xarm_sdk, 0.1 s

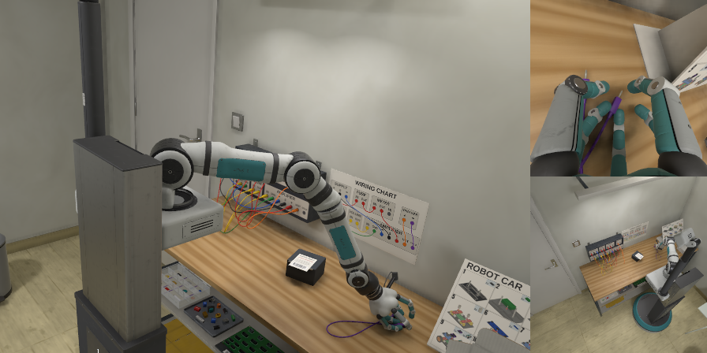R 671 -458 784, 53 -48 -70, -80 -56 -22, 44, tips 0 -36 147, 34 -11 147, 21 28 147, -11 16 147, -18 -8 148. Base. Camera -544 -927 1688, 68 65 -34, 71 -70 9
arm.set_servo_cartesian([670.9, -457.9, 784.5, -162.2, -42.8, -67.1])
arm.set_gripper_position(238)
arm.move_thumb(0.0, -35.8, 146.6)
arm.move_index(33.7, -11.1, 146.9)
arm.move_middle(20.9, 28.4, 146.7)
arm.move_ring(-10.7, 16.1, 147.2)
arm.move_little(-18.1, -7.6, 147.7)
base.move(0.0, 0.0, 0.0)

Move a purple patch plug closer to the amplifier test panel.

arm.set_servo_cartesian([670.7, -458.1, 785.2, -162.1, -43.0, -67.2])
arm.set_gripper_position(153)
arm.move_thumb(0.0, -36.4, 146.3)
arm.move_index(34.8, -11.7, 146.9)
arm.move_middle(21.8, 29.4, 146.5)
arm.move_ring(-6.7, 5.1, 146.2)
arm.move_little(-13.9, -4.2, 147.2)
base.move(0.0, 0.1, 0.0)
